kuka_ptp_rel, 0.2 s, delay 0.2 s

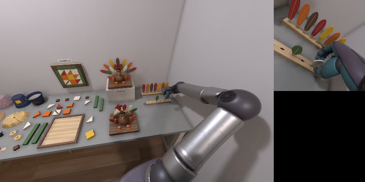R joints 76 47 51 92 -33 21 -9, 547 -331 74, 7 -1 -100, 98 -18 7, 18, tips 15 30 125, 23 64 126, 6 63 125, -10 40 66, -21 39 60. Torso joints 546. Base. Head -20 40. Camera 22 123 681, 72 -26 -64, -34 -94 0

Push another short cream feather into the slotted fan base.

PTP_REL {A1 0.03, A2 0.05, A3 0.01, A4 -0.04, A5 0.00, A6 0.01, A7 -0.06}
GRIP(2.8)
SET_thumb({thumb_x 0.1, thumb_y 3.3, thumb_z 0.1})
SET_index({index_x 0.1, index_y -4.2, index_z 0.2})
SET_middle({middle_x 0.0, middle_y -3.9, middle_z 0.1})
